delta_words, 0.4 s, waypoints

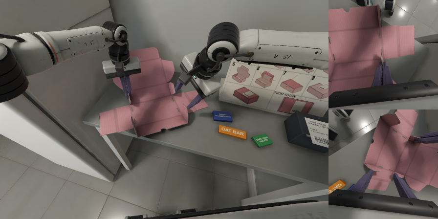R 79 373 374, -17 93 32, -50 -36 79, 77. L -164 433 443, -4 100 -3, -93 -5 -36, 2. Base. Head -6 50. Camera 491, 0 77 64, 100 0 0

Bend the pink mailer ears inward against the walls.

R right 9 down 39 near 24 tipnear 6 cw 13 tipleft 6 open 4 L away 1 tipaway 0 close 2 B500500500 E500500
